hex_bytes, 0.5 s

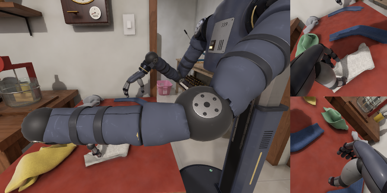R -66 252 717, 0 100 1, -98 0 -20, 66, tips 15 6 124, 21 87 125, 4 87 125, -12 88 121, -27 88 110. L -166 318 370, 27 95 14, 20 9 -98, 28, tips 15 -17 124, 15 -76 125, 6 -44 74, -10 -40 66, -22 -39 59. Base. Camera 1161, -1 35 94, 100 3 0

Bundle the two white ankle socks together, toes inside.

8008008008008008004F580080080080080080080080080080080080080080080088480B6E97B66ED7E9A377FE8308008007BD800800800800800800800800800800800800800
